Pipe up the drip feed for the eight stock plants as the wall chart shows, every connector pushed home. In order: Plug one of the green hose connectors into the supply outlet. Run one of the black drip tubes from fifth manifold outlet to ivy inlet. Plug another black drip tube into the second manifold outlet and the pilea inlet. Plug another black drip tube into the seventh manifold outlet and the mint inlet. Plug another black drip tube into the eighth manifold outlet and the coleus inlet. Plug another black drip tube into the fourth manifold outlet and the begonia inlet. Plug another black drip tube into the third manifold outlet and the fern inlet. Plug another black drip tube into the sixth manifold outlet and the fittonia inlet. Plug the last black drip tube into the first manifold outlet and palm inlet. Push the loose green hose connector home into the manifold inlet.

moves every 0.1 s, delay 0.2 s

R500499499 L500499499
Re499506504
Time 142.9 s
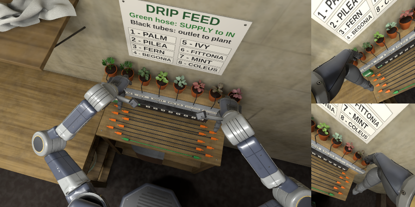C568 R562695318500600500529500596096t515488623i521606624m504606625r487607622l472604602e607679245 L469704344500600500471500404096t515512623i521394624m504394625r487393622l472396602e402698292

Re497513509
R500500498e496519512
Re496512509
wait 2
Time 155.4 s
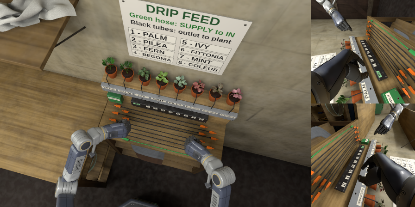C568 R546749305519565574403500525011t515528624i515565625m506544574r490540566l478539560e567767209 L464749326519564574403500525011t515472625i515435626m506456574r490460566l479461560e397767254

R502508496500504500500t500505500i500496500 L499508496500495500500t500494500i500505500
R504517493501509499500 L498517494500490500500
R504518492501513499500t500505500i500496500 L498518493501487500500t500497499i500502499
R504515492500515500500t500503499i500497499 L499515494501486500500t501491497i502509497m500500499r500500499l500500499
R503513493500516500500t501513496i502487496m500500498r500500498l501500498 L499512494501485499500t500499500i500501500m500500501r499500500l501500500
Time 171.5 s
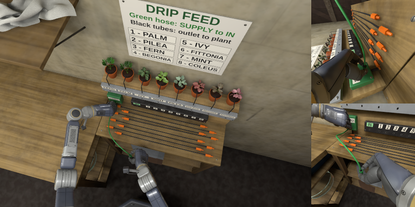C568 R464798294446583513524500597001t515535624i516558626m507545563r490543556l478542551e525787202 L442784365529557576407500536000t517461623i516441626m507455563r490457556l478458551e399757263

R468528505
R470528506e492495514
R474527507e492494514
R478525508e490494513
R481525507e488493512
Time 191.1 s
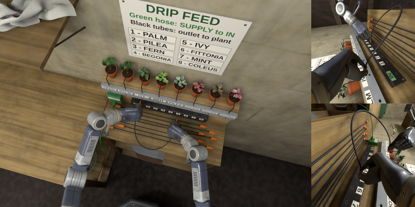C568 R529779334515557581402500518001t516535624i517557626m506545563r490543555l478542551e555770218 L480752347531557576407501537002t516465624i516441626m507455563r490457556l478458551e409760264

hold
R501504503500499500500 L501505503
R502510507500498500500 L502511507
R502511508500498500500 L502513508
R502510507500498500500 L502511507
R502506506e501493507 L502507506
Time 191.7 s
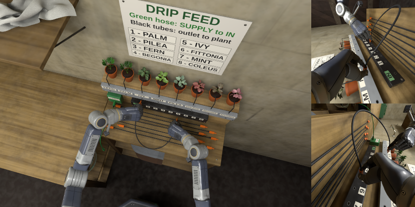C568 R529782336513557581401500516001t516535624i517557626m506545563r490543555l478542551e555769219 L480755350531557576407500537002t516465624i516441626m507455563r490457556l478458551e410760264

R501502505 L502502505500499500500
R501499504 L501499504
R501499503 L501499503
R501499502 L501499502
R500499502 L501499502
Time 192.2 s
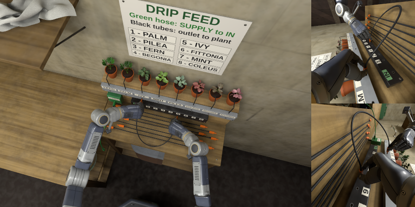C568 R530785340512557581401500515001t516535624i517557626m506545563r490543555l478542551e555767222 L481758353530557576407501536002t516465624i516441626m507455563r490457556l478458551e412759264

R500499501 L500498501
R501499500 L500497500
R501499500
L500498500
R500498501 L500498501
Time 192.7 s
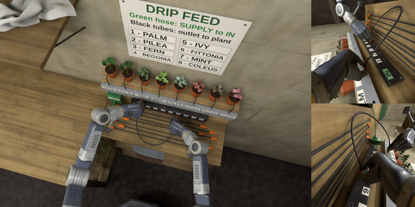C568 R530785341512557581401500515001t516535624i517557626m506545563r490543555l478542551e554766223 L481758354530557576407501536002t516465624i516441626m507455563r490457556l478458551e412758265

R501498501 L501497501t500492497i501508497
R501499502 L501498502t500490497i502510497
R502499502 L500499503t500488496i502512496
R502499503 L500499504t500487496i502513495l501500500
R502499503 L500498504t500486495i502515494
